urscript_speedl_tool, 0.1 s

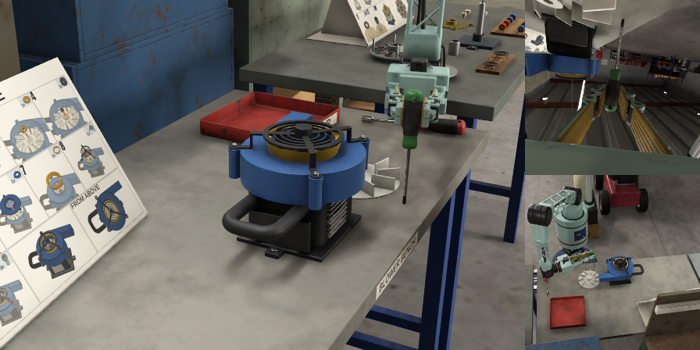R 263 445 1283, -22 -7 -97, 97 0 -22, 31. Base. Camera 603, 0 40 92, 100 0 0

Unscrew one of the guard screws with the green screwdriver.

speedl(in_tool([-0.008, -0.007, -0.002, 0.00, 0.25, 0.01]), a=5)
rq_move(255)
set_base([0.000, 0.000, 0.00])
